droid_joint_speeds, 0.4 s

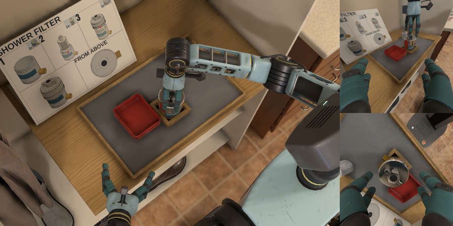R joints 54 9 -55 75 -132 102 93, 518 -42 150, 0 1 -100, -72 70 1, 95, tips 19 -56 131, 19 55 131, -19 55 131, -19 -55 131. L joints -45 33 21 129 97 -44 18, 378 237 175, 65 -66 -38, -73 -68 -7, 112, tips 19 66 131, 19 -66 131, -19 -66 131, -19 66 131. Torso joints 842. Base. Camera 57 440 1400, 29 -31 -90, -63 -77 6

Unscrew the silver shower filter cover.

[0.00, 0.01, 0.00, 0.01, 0.01, -0.01, 0.02, 0.15, 0.000, 0.000, 0.000, 0.000, 0.000, 0.000, 0.000, 0.000, 0.000, 0.000, 0.000, 0.000, 0.00, 0.00, 0.00, 0.00, 0.00, 0.00, 0.00, 0.00, 0.000, 0.000, 0.000, 0.000, 0.000, 0.000, 0.000, 0.000, 0.000, 0.000, 0.000, 0.000, 0.000, 0.000, 0.000, 0.000]
